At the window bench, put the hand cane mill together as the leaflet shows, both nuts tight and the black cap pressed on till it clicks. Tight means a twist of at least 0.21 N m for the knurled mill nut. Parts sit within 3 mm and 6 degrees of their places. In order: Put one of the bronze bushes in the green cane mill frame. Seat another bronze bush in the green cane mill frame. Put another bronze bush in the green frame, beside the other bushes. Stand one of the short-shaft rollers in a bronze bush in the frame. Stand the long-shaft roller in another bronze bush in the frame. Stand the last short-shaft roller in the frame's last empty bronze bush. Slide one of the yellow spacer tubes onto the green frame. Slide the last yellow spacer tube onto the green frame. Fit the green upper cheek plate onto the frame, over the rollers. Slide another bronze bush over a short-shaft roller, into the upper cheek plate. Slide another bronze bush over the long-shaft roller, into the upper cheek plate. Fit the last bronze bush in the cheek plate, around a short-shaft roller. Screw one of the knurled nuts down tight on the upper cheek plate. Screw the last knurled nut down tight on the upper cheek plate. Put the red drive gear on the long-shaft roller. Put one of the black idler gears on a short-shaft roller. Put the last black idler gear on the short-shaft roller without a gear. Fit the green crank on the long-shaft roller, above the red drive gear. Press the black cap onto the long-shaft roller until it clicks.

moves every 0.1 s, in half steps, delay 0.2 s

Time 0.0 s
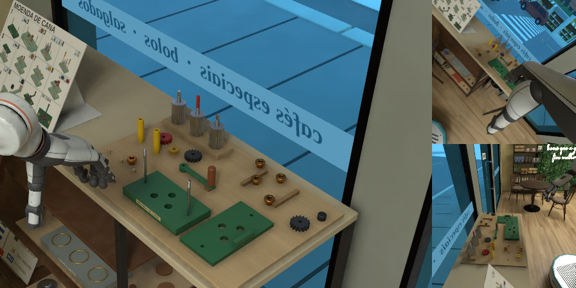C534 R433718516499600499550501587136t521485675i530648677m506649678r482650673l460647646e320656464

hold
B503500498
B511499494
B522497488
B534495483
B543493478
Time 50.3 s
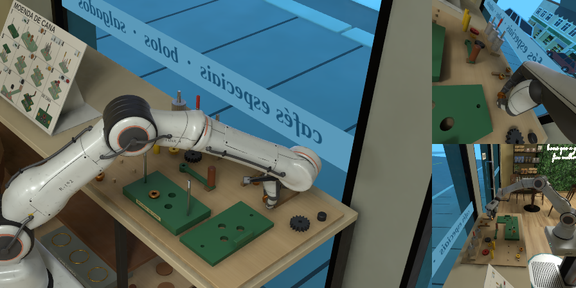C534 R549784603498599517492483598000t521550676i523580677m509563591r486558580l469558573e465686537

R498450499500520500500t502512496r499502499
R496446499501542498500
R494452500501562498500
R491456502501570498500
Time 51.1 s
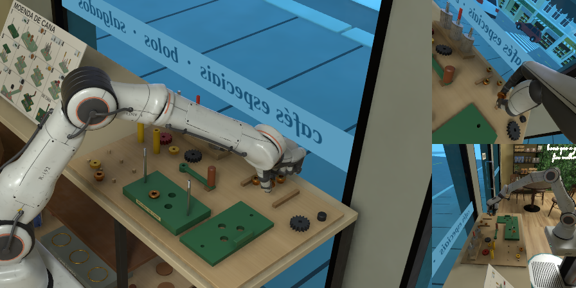C534 R549769603506599515545483588001t522550675i523580677m509564589r485561579l469559572e444668535

R490492505499540498500
R493494504499532498500
R493496504499526498500
R493498504498522499500
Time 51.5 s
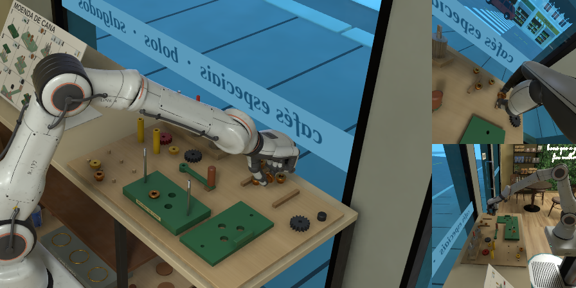C534 R547767604511599512574484565001t522550675i523580677m509564589r485561579l469559572e433662535

R494498505498518499500
R495498503498516499500
R496500501498516499500
R496500501500516500500
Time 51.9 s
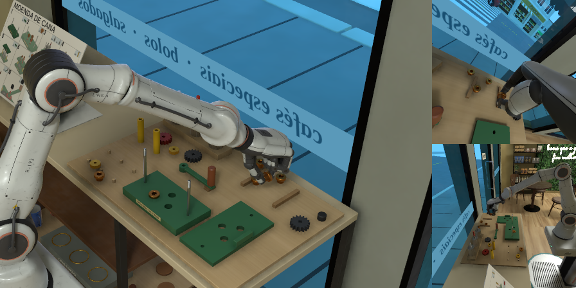C534 R546766605514599509583484553001t522550675i523580677m509564589r485561579l469559572e430661536

R493500502500516500500
R493500502498518499500
R495498503498520499500
R494500505500524500500
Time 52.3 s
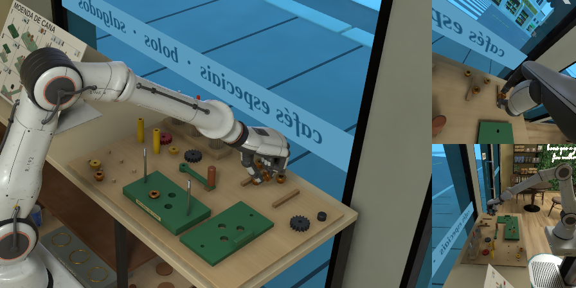C534 R545767606515599507590484541001t522550675i523580677m509564589r485561579l469559572e428661538

R492502506500532500500
R491504508499540498500
R491508510499552498500
R491514510498562499500
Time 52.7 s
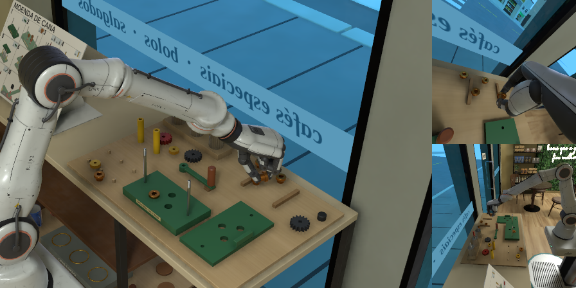C534 R544767607516599504596484523001t522550675i523580677m509564589r485561579l469559572e427661540

R491532510498568499500
R492546506498568499500
R495548503498558501500
R498540501498544501500t503513497
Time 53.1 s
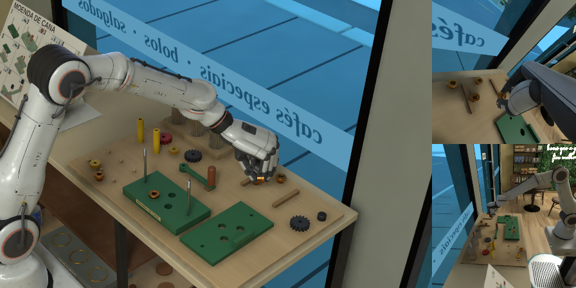C534 R543771609517598497596482480001t522550675i523580677m509564589r485561579l469559572e431665550

R498528499498526501500
R497522497
R497518497
R498516499
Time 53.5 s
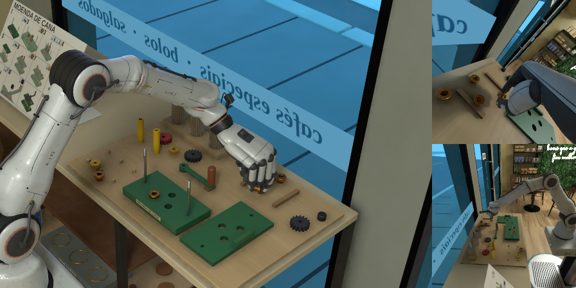C534 R543779609516598491584482450001t523550676i523580677m509564589r485561579l469559572e438674561

R498510499
hold
hold
Rt501511497i501491497
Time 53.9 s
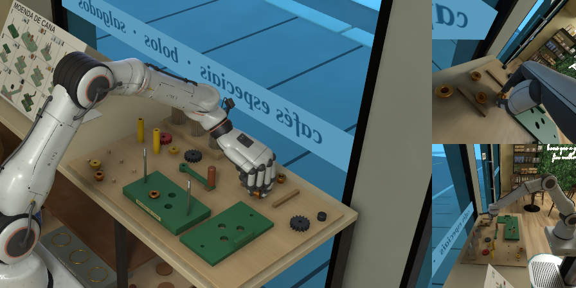C534 R542783609515598490584482449001t523550676i523580677m509564589r485561579l469559572e439675562

Rt500504499i500496499
Rt500499500i500501500
Rt500499500
Rt500498500i500501500
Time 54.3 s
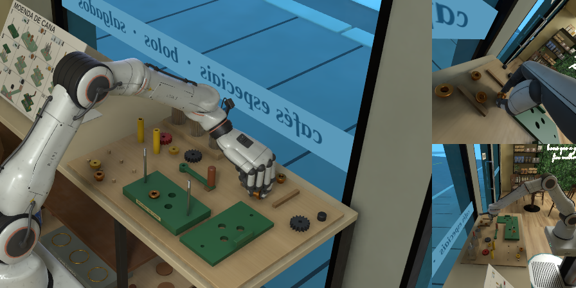C534 R542783609515598490584482449001t523550676i523581677m509564589r485561579l469559572e439675562

Rt500498500i500502500
Rt500495500i499505500m500500501r500500501l500500501
Rt500488500i499513500m500500503r500499502l500500504
Rt499486500i498514500m500498510r500497508l501497507
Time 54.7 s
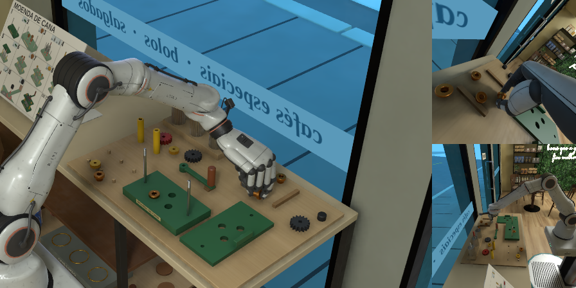C534 R542783609515598490584482449005t523547676i523583678m509564589r485561579l469559572e439675562

Rt499487500i499509500m500499507r500498505l501498504
Rt498490501m500499510r501496506l501497507
Ri500499500m500500507r501497505l501499505
R499502498m499500507l501499505
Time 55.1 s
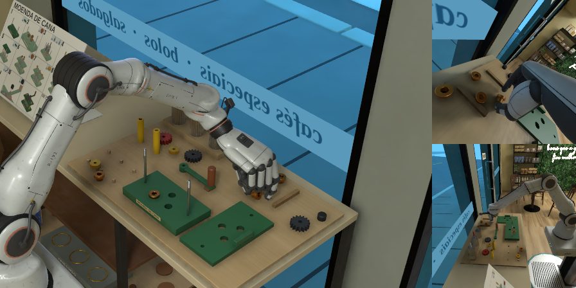C534 R542783609515598491584482449022t522536676i521597678m509562597r486558586l469557578e439675562

Rr500500503
Rt499496501l501500502
Rt499497501m500500501r500501502
hold
Rt499498501r499501502
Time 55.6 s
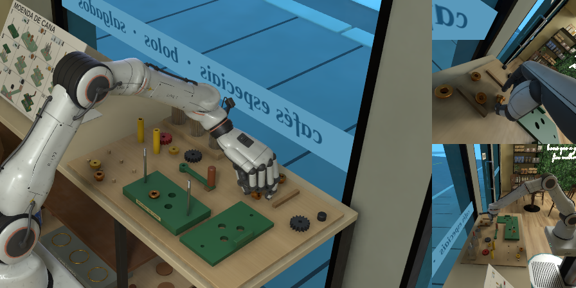C534 R543782609515598491584482449024t521534676i522597678m509562605r486556592l470556585e439675562

hold
Rt499498501
R499504498
Rt499498501
hold
Rt500499500
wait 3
R499502498t500499500
hold
R499500498
R499498496t500500501
R497490497
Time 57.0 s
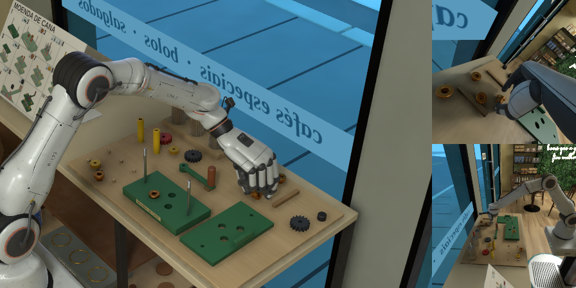C534 R542782609515598491584483449023t521535677i522597678m509561605r486557594l470556585e439675562

R496480499t500501500
R495470503
R495466503t500501499
R494468500
R494470500
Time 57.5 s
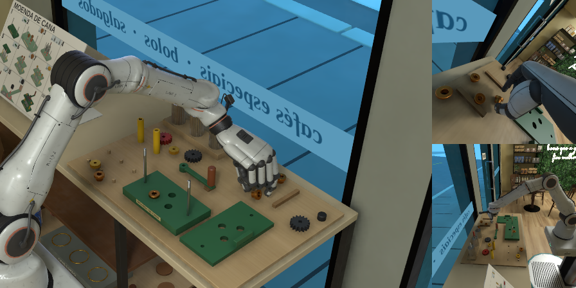C534 R542779609515598490584482449022t521536677i522597678m509561605r486557594l470556585e437674561

R496478501
hold
R501498498
hold
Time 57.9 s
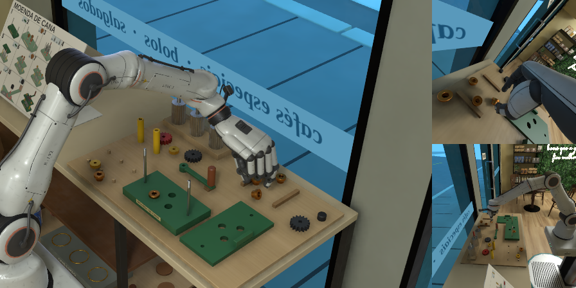C534 R541773610515598490584482449021t521536677i522597678m509561605r486557594l470556585e436672560

hold
R499498498
Rt500497500i500502500
R499490496507484498500t500495500i500504500
R498482493513466498500t500496500
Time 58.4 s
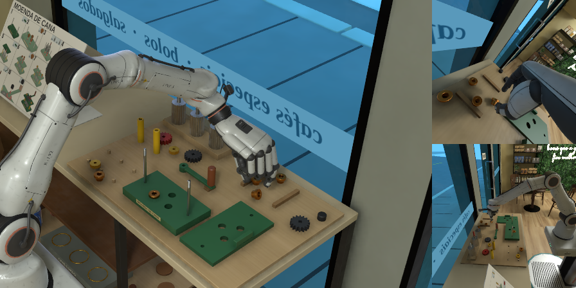C534 R541773610515598490584482449022t521536677i522597678m509561605r486557594l470556585e436672560

R500478487520452497500
R501480488523446501500
R503486488522446502500
R505492489522450502500
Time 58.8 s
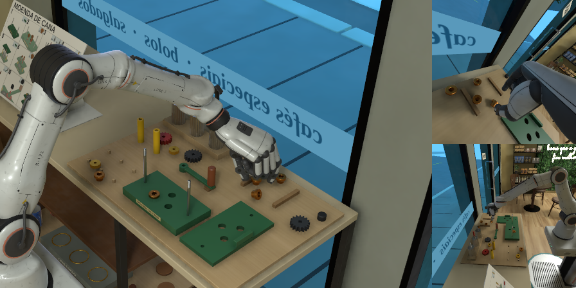C534 R541770610517599501593484468028t521532677i522601678m509562605r486557594l470556585e430665551

R505498489518460503500
R505498491514472502500
R504498495510480501500
R504498495508484502500
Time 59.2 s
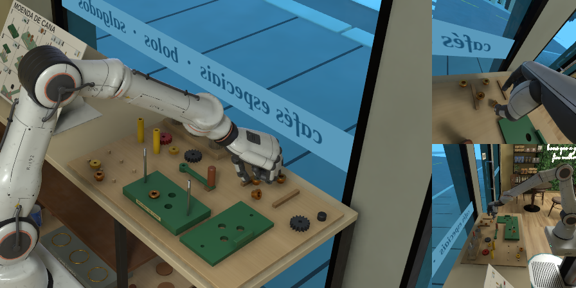C534 R542770609509597521599490504028t521532677i522601678m509562605r486557594l470556585e427661540

R504498495508486502500
R504498495506488502500
R503500497504490501500
R502500494506488502500
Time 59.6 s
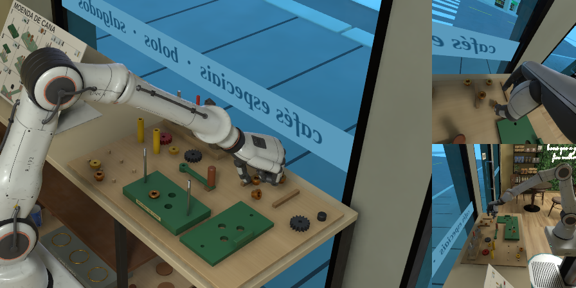C534 R543770608504596527598491515028t521532677i522601678m509562605r486557594l470556585e428661538

R502500494506486502500
R504500495506484502500
R505500497507484504500
R506502495508478507500
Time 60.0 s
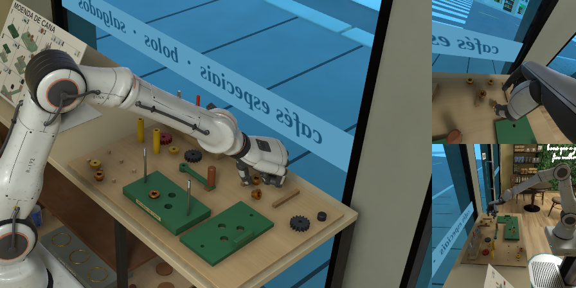C534 R543770608501595530597492523028t521532677i522601678m509562605r486557594l470556585e430662537

R507504496510472507500
R510506495512464508500
R514510494513454512500
R519512491516448517500
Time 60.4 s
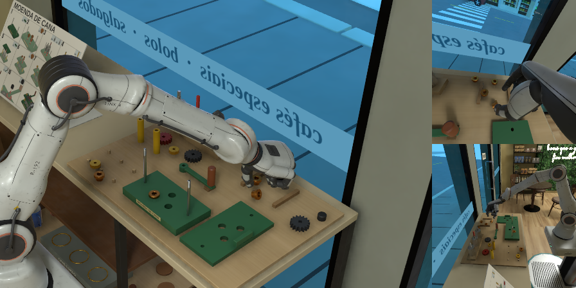C534 R544771608492594534592494538028t521532677i522601678m509562605r486557594l470556585e436664536

R519514491515446519500
R517514492513448519500
R514512494509454517500
R510510495506462516500
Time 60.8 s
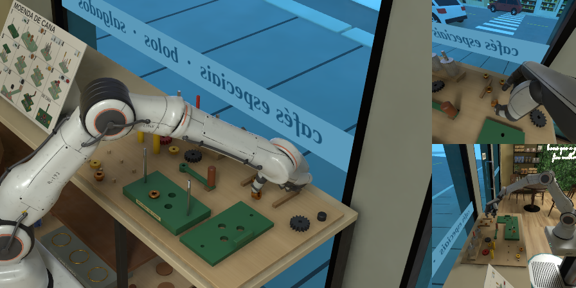C534 R547774607466587535569499572028t521532677i522601678m509562605r486557594l470556585e455675535

R506506495505476512500
R501504496502490507500
hold
hold
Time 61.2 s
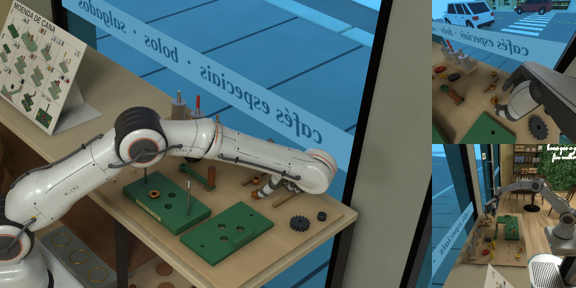C534 R549775605450582528550501586028t521532677i522601678m509562605r486557594l470556585e470692536

R498500499500500500500
hold
hold
hold
hold
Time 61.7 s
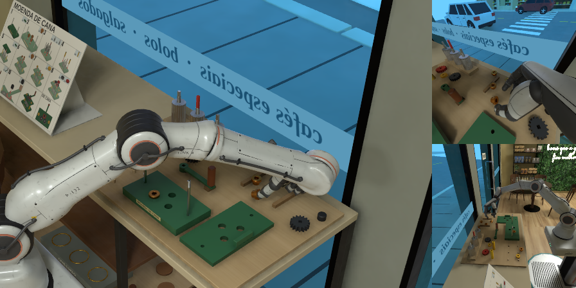C534 R549776605449582528550501587028t521532677i522601678m509562605r486557594l470556585e471693536

R496498501
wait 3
R489510503500502500500t500504500i499498500
R481522509500504500500i499497500
R481522509t500501500i500501500
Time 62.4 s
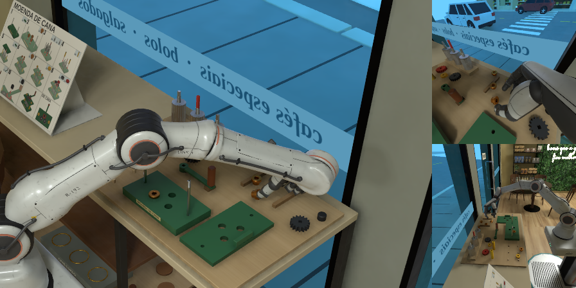C534 R548776605449582528550501587028t521532677i522601678m509562605r486557594l470556585e471693536

R486516506t500505499i500496499m500500499r500501499l500500499
R488514505t500501500i500498500m500500501r500501500
R486514504t500503500m500501500
R488514505t501507499i501493499m500500497r500500497l501500497
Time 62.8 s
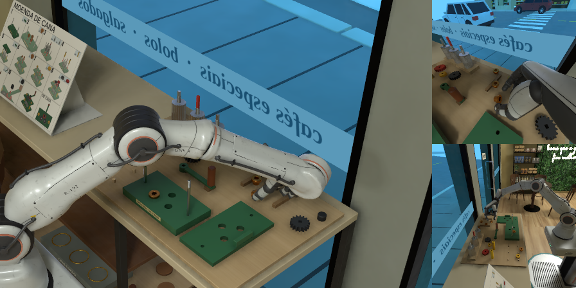C534 R545780607450582529551501586024t521535676i522600678m509561605r486557594l470556585e470691537

R490514505t500499500i500499500m500501500r500499500l501500500
Rr500500501
R496500499r500500502
Rm500500501l500500501
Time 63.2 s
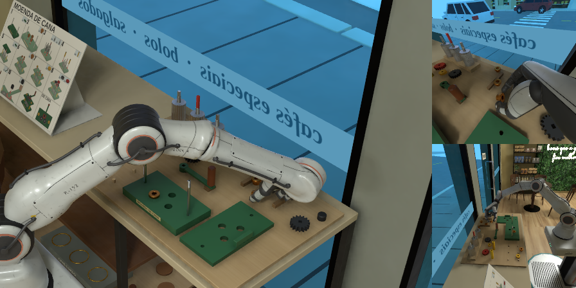C534 R543784608450582529551501586016t522541676i522595677m509562603r486557592l470556583e469691538

hold
Rt500502500i499498500
Rt500505500i499496500
Ri500496500
Rt500504500i500495500
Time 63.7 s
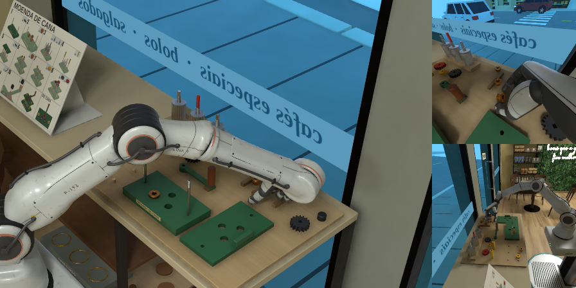C534 R543784608450582529551501586021t521537676i521597678m509562605r486557594l470556585e469691538

Rt500503500i500495500
Rt500503500i500495500
Rt500503500i500495500
Rt500499500i500499500
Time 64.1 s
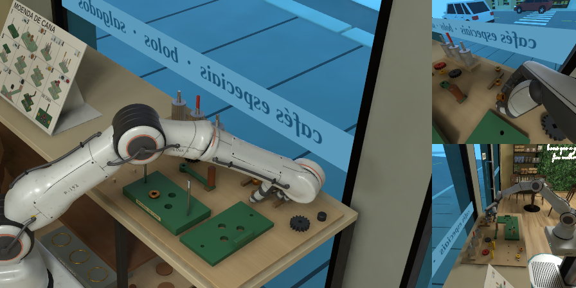C534 R543784608450582529551501586013t522542676i521592678m509562605r486557594l470556585e469691538

Rt500504499i501494498m500500499r500500499l500500499
Rt501510497i502489496m500500495r500500496l501500496
Rt501515496i502486496
Ri501488497m500500495r500500496l501501496
Rm500500496r500500496l501501496
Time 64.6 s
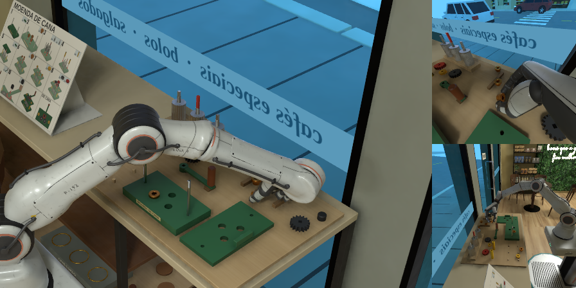C534 R543784608450582529551501586011t521542676i522588677m509562603r486557592l470556583e469691538

Rm500500496r500500496
Ri502487496m500500496r500501496l501501497
Rm500500496r500501496l500501497
Rm500500496r500501496l500501497
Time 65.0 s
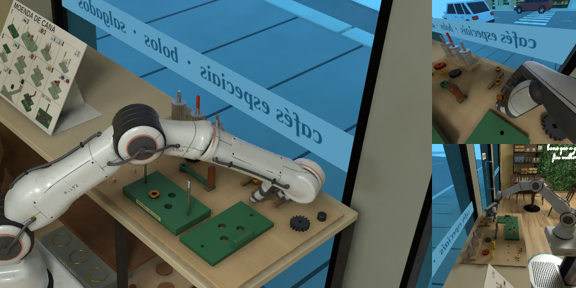C534 R543784608450582529551501586010t521544676i522589678m509562597r486557587l470557578e469691538

Rm500500496r500501496l500501497
Rm500501496l500501497
Rr499502498
hold
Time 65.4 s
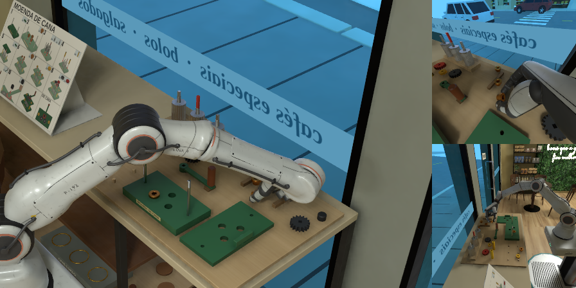C534 R543784608450582529551501586011t521544676i522588678m510562593r486558583l470558575e469691538

R498496501501500498500
R496482501496502493500t502514496m500501499r500502499
R494468500492506485500
R491468502485510475500
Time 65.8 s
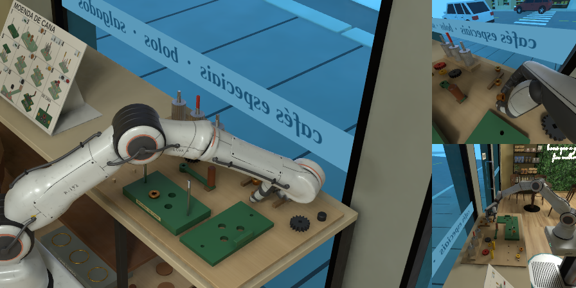C534 R543784609450582529552501586011t521544676i522588678m510563590r486559580l469559572e469691538

R489482503479512467500
R488490507473512463500
R488492507472512462500
R488492507472512462500
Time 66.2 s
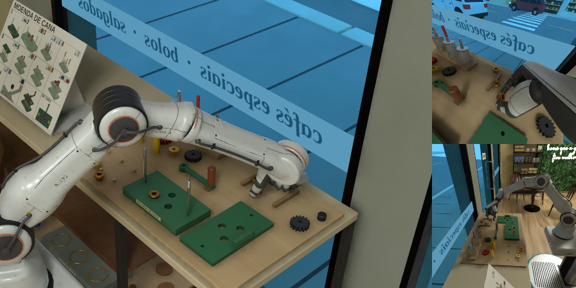C534 R543780609467591523557500582011t522544676i522589678m510564589r486561580l469559572e458679538

R488492505472512462500
R490494505473512465500
R491494508474510469500
R492494506478508475500
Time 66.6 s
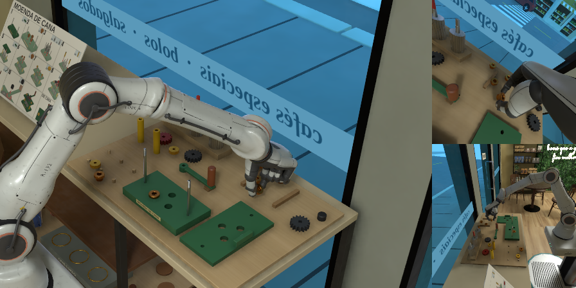C534 R542779609494600505565500576011t522544676i522589678m510564589r486561580l469559572e443668540

R494494507483506480500
R494496505484506483500
R494498505486506485500
R495498503486504485500
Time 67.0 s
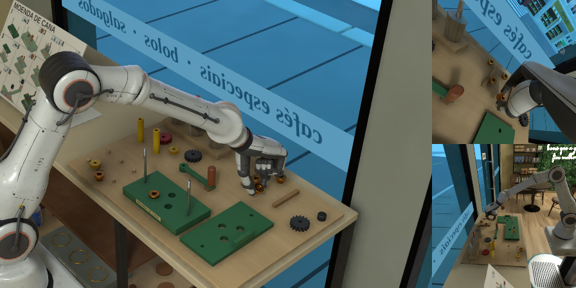C534 R542778609511599491570499572011t522544676i522589678m510564589r486561580l469559572e435665542

R496498501486504485500
R497498503485506487500
R497500503484506485500
R494500505480506482500
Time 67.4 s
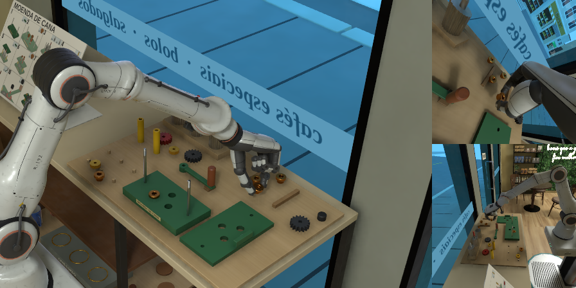C534 R542778609522595479572498569011t522544676i522589678m510564589r486561580l469559572e433664545

R494504505480508482500
R497510503482508484500
R499512502487504488500
R498508499492502493500
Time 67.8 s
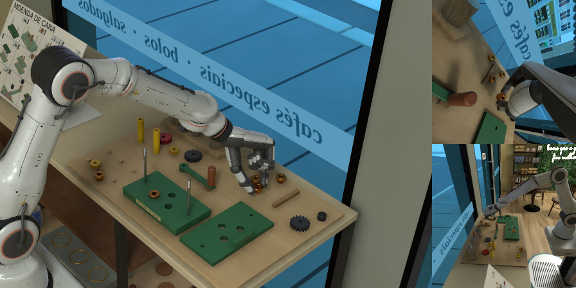C534 R541778610532589466576498565011t522544676i522589678m510564589r486561580l469559572e431665549

hold
hold
hold
hold
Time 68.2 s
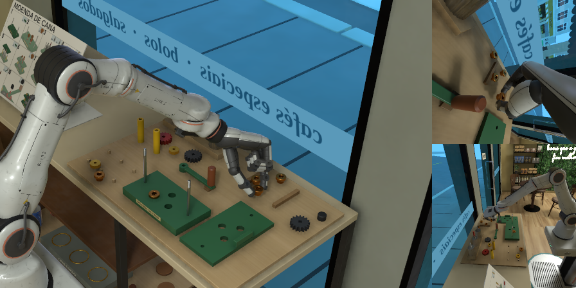C534 R542780610536584460577498564011t522544676i522589678m510564589r486561580l469559572e432667552

hold
R501498496
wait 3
R498504499
R498508499
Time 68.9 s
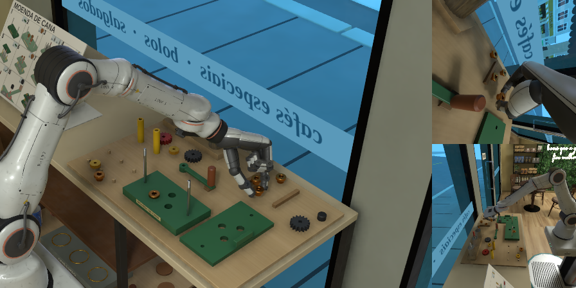C534 R542780610536584459577498564011t522544676i522589678m510564589r486561580l469559572e432667552

R498510499
R499508498
R499510498
R501508498
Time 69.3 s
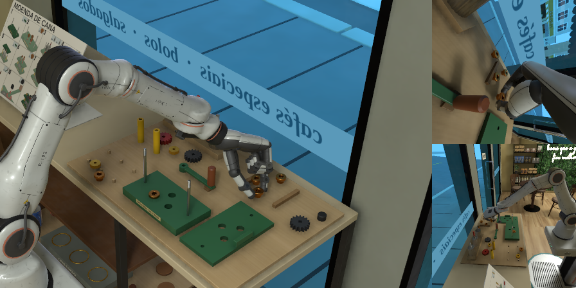C534 R542782610536584459577498564011t522544676i522589678m510564589r486561580l469559572e433667552

R498504499
hold
hold
R501498498
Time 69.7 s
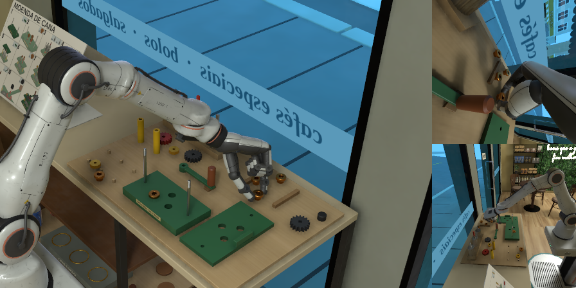C534 R542783610536584459577498564011t522544676i522589678m510564589r486561580l469559572e434668553

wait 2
Rt500507498i501493498
Rt501500500i500499500
Rt500499500i500501500
Rt500499500i500502500
Rt500498500i500502500
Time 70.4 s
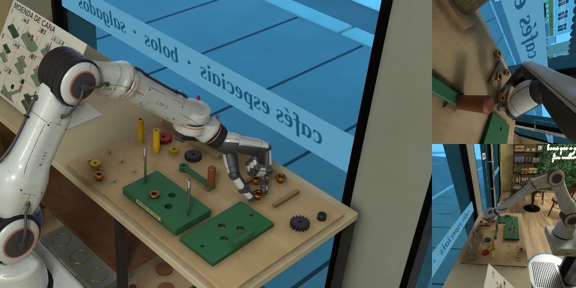C534 R542783610536584459577498564012t522543676i522589678m510564589r486561580l469559572e434668553

Rt500497500i500502500
Rt500493500i500507500m500497504r500499502l500500503
Rm500499505r500497509l500498505
Rt500495500m499498511r500499507l501497509
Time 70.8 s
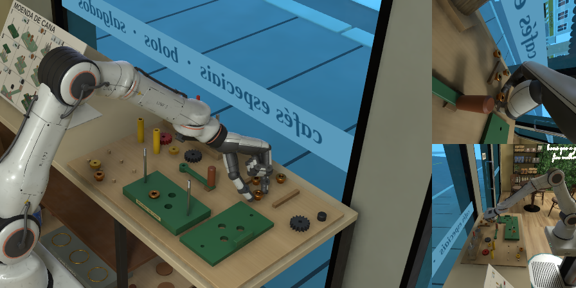C534 R542783610536584459577498564016t522541676i522592678m510564589r486561580l469559572e434668553

Rt499498500m499499510r500499504
Ri500501500m499499509r500500503l500500504
Rm500500503l500500503
Rm500501503r500500503
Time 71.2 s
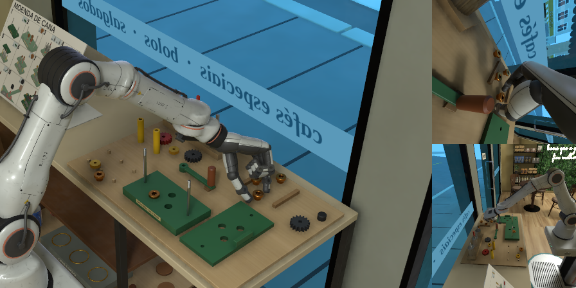C534 R542783610536584459577498564024t522534676i522599678m509561599r486559587l469556581e434668553

Rm500501503r500500503
Rr500500503l501499502
Rr500499502
Rr500499502l501500501
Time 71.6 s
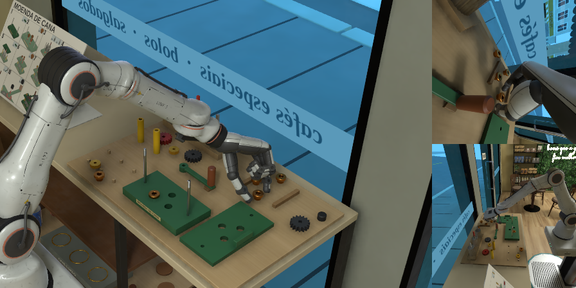C534 R542783610536584459577498564025t521534676i522600678m509561604r486558591l469556583e434668553

hold
R496492501
R492480506
R488472511
R486470511
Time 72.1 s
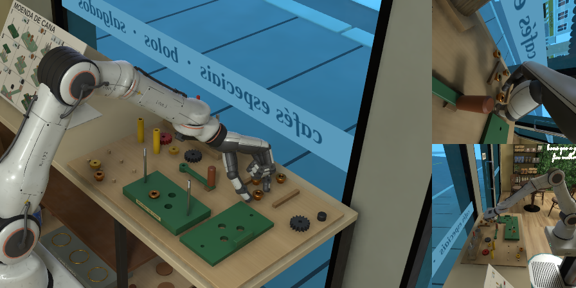C534 R541782610536584459577498564025t521534676i522600678m509562605r486557594l470556585e433668553

R486474511
R488472511
R491478508
R495488503
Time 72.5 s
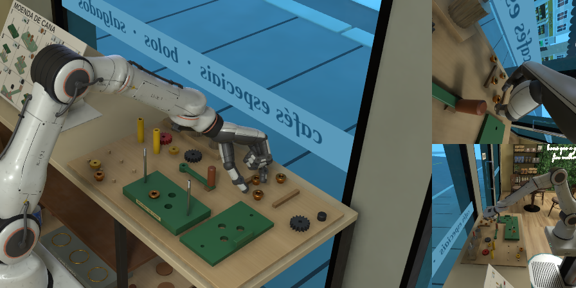C534 R539777613536584460577498564025t521534676i522600678m509562605r486557594l470556585e430666552

R498496499
hold
hold
hold
R501482498
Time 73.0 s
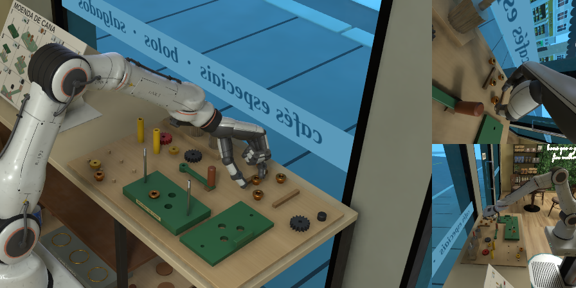C534 R538774614536584459577498564025t521534676i522600678m509562605r486557594l470556585e429665552

R499466498
R499460498
R499468498
R501482498
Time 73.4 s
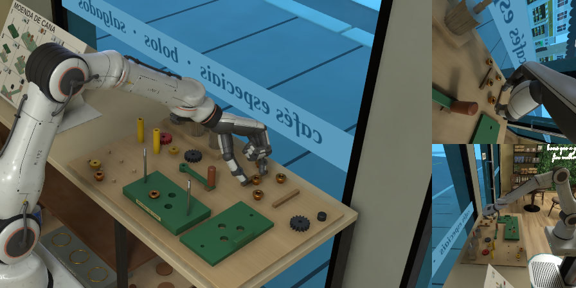C534 R538770614536584460577498564025t521534676i522600678m509562605r486557594l470556585e428665551

hold
hold
hold
hold
R498498499t500495502i500507502m500500506
